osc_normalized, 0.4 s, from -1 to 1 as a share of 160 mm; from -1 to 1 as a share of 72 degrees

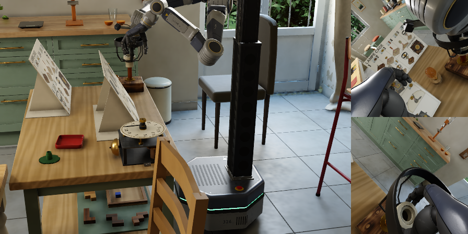R 504 37 977, 1 0 -100, 30 -95 0, 53, tips 15 11 124, 24 79 125, 6 79 125, -10 43 56, -22 42 50. L 481 280 1062, 0 0 -100, -94 34 0, 74, tips 15 -2 125, 24 -91 126, 6 -91 126, -10 -40 66, -21 -39 59. Base. Camera 576 2427 1576, -12 -92 -36, -99 13 1

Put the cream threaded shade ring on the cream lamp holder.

[0.000, 0.004, 0.008, 0.003, -0.001, -0.090, 0.21, 0.000, 0.000, 0.000, 0.000, 0.000, 0.000, 0.000, 0.000, 0.000, 0.000, 0.000, 0.000, 0.000, 0.000, 0.000, 0.000, 0.000, 0.000, 0.000, 0.000, 0.000, -0.54, 0.000, 0.000, 0.000, 0.000, 0.000, 0.000, 0.000, 0.000, 0.000, 0.000, 0.000, 0.000, 0.000, 0.000, 0.000, 0.000, 0.000, 0.000]
